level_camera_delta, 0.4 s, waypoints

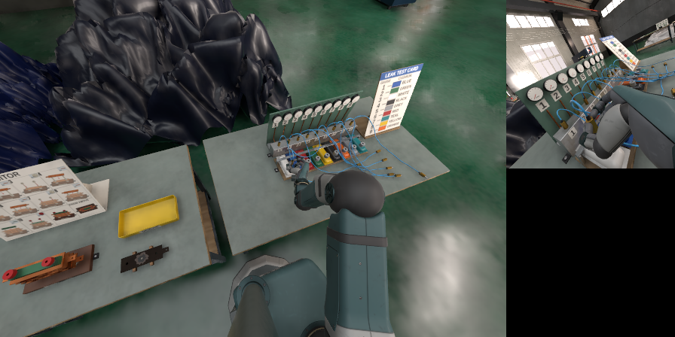R 189 710 456, -52 35 78, 82 -4 57, 3, tips 17 34 107, 19 58 106, 6 45 62. Base. Head 70 60. Camera 1643, 0 87 50, 100 0 0

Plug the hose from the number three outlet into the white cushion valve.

R501537516500500500497t502517491i503485491m500500500
